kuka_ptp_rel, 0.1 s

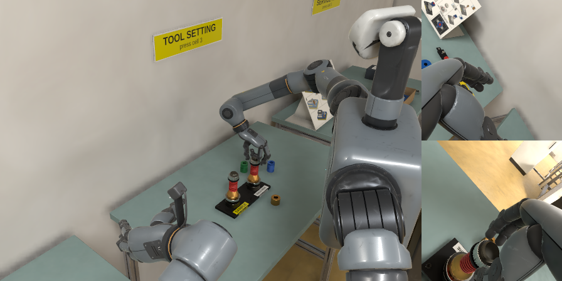R joints 43 84 -72 72 -79 97 1, 382 -489 1001, 0 1 -100, -99 11 0, 44, tips 17 16 124, 26 77 125, 6 77 125, -13 40 67. L joints -17 49 36 129 -92 67 -103, 444 259 1308, 32 -90 -30, -80 -43 43, 96, tips 17 13 122, 29 -106 123, 6 -107 125, -18 -107 121. Torso joints 832. Base. Camera 166 764 1807, 26 -83 -50, -95 -31 1

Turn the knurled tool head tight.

R: PTP_REL {A1 0.92, A2 0.95, A3 -0.66, A4 4.36, A5 -5.86, A6 -0.93, A7 -6.20}
R: GRIP(43.9)
